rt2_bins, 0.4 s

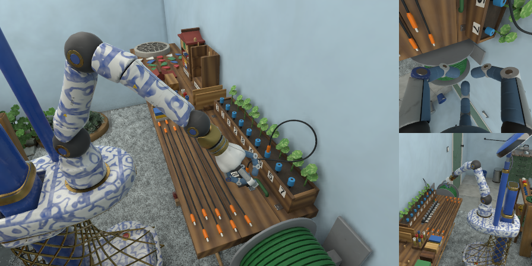R 571 -311 193, 57 -35 -74, 62 -42 67, 24, tips 0 -20 132, 17 10 133, -17 10 133. Base. Camera 278 -726 750, 24 76 -61, 95 -32 -3

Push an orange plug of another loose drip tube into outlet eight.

0 126 112 84 142 195 181 212 128 128 128 128 128 128 128 128 128 128 128 128
